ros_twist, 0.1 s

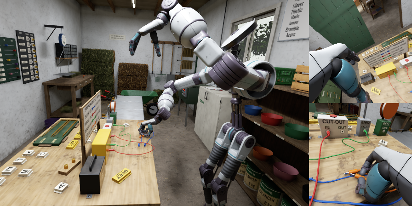R 624 -189 1, 26 25 -93, 68 -73 0, 0, tips 25 45 133, 28 71 136, 9 54 82. L 697 138 655, 0 0 -100, -100 0 0, 119, tips 21 14 152, 30 -130 154, 6 -130 154. Base. Camera 867 1074 643, -23 -94 -26, -97 23 6

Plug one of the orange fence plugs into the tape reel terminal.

right_twist: {linear: {x: -0.002, y: -0.001, z: 0.011}, angular: {x: 0.00, y: 0.00, z: 0.00}}
right_gripper: {position: 0.000}
right_thumb: {thumb_x: 0.000, thumb_y: 0.000, thumb_z: 0.000}
right_index: {index_x: 0.000, index_y: 0.000, index_z: 0.000}
right_middle: {middle_x: 0.000, middle_y: 0.000, middle_z: 0.000}
left_twist: {linear: {x: 0.000, y: 0.000, z: 0.000}, angular: {x: 0.00, y: 0.00, z: 0.00}}
left_gripper: {position: 0.119}
left_thumb: {thumb_x: 0.000, thumb_y: 0.000, thumb_z: 0.000}
left_index: {index_x: 0.000, index_y: 0.000, index_z: 0.000}
left_middle: {middle_x: 0.000, middle_y: 0.000, middle_z: 0.000}
cmd_vel: {linear: {x: 0.000, y: 0.000}, angular: {z: 0.00}}
